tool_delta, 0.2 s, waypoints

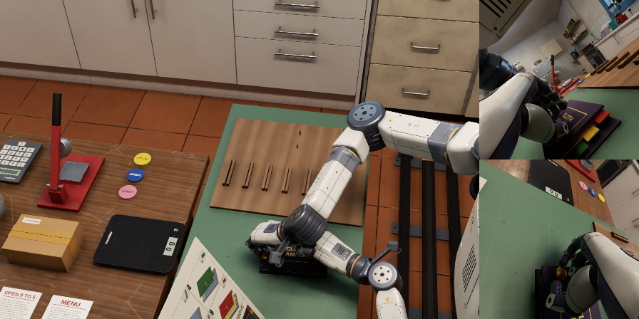R 16 1279 924, 0 100 1, -81 0 58, 14, tips 17 26 107, 18 66 108, 7 44 67, -10 41 59, -22 40 53. L 127 1255 935, -56 71 43, 56 70 -44, 14, tips 15 -33 123, 21 -62 126, 4 -62 125, -12 -63 122, -28 -65 109. Base. Camera 1304, -3 71 71, 100 4 0

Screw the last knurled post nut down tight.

R501503501501500444499t501501500i500500500m500500506r500500505l500500504 L498508509498499500529t497529502i500500500m500500500r500499500 B500500500
